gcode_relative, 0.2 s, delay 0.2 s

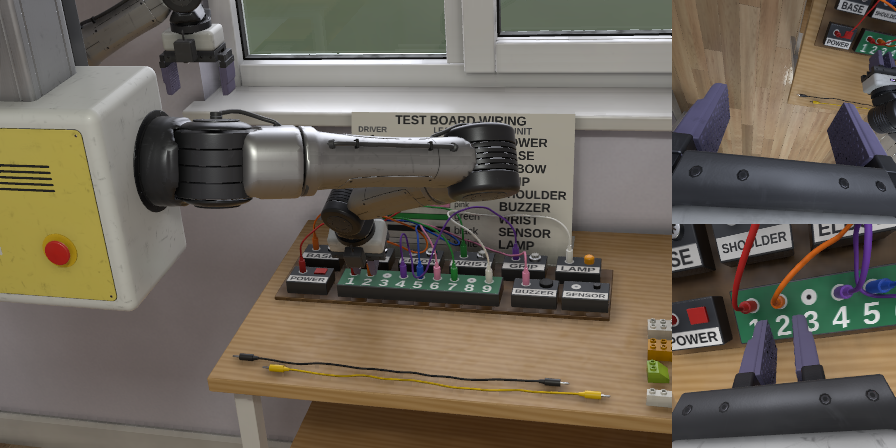R 475 -288 79, 47 1 -88, 2 -100 0, 19. L 506 -6 399, 0 0 -100, 0 -100 0, 94. Base. Camera -1072 -758 974, 85 28 -45, 27 -96 -9

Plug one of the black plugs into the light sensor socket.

T1 G91 G1 X-27.1 Y-28.1 Z10.5 A-1.2 B6.9 C14.0 S18.8
